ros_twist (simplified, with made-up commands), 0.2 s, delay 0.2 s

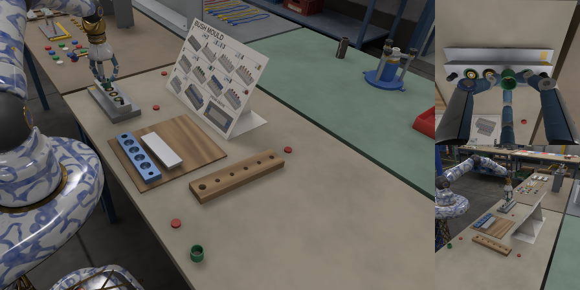R 496 404 96, 1 0 -100, 64 76 1, 26, tips 0 -20 146, 20 11 146, -17 10 146. Base. Camera -30 -622 707, 58 50 -64, 68 -73 3

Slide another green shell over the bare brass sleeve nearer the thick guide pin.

twist: {linear: {x: 0.019, y: -0.006, z: -0.044}, angular: {x: 0.00, y: 0.00, z: 0.00}}
gripper: {position: 0.012}
thumb: {thumb_x: 0.000, thumb_y: 0.000, thumb_z: 0.000}
index: {index_x: -0.004, index_y: 0.005, index_z: -0.004}
middle: {middle_x: -0.001, middle_y: -0.006, middle_z: 0.000}
cmd_vel: {linear: {x: 0.000, y: 0.000}, angular: {z: 0.00}}
